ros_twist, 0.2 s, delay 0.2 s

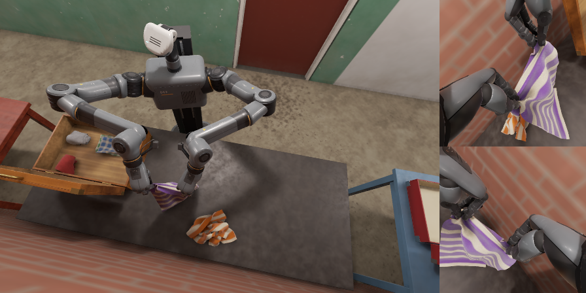R 584 -130 1161, 2 1 -100, 100 7 2, 0, tips 18 39 123, 24 54 126, 6 52 125, -13 48 121. L 599 15 1120, 0 -2 -100, -83 56 -1, 0, tips 16 -39 124, 24 -52 125, 6 -54 126, -13 -47 121. Base. Camera 797 108 1999, -39 7 -92, 12 99 3

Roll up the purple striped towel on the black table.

right_twist: {linear: {x: -0.066, y: 0.004, z: 0.100}, angular: {x: 0.00, y: 0.00, z: 0.00}}
right_gripper: {position: 0.000}
right_thumb: {thumb_x: 0.000, thumb_y: 0.000, thumb_z: 0.000}
right_index: {index_x: 0.000, index_y: 0.000, index_z: 0.000}
right_middle: {middle_x: 0.000, middle_y: 0.000, middle_z: 0.000}
right_ring: {ring_x: 0.000, ring_y: 0.000, ring_z: 0.000}
left_twist: {linear: {x: -0.017, y: 0.006, z: 0.098}, angular: {x: 0.00, y: 0.00, z: 0.00}}
left_gripper: {position: 0.000}
left_thumb: {thumb_x: 0.000, thumb_y: 0.000, thumb_z: 0.000}
left_index: {index_x: 0.000, index_y: 0.000, index_z: 0.000}
left_middle: {middle_x: 0.000, middle_y: 0.000, middle_z: 0.000}
left_ring: {ring_x: 0.000, ring_y: 0.000, ring_z: 0.000}
cmd_vel: {linear: {x: 0.000, y: 0.000}, angular: {z: 0.00}}
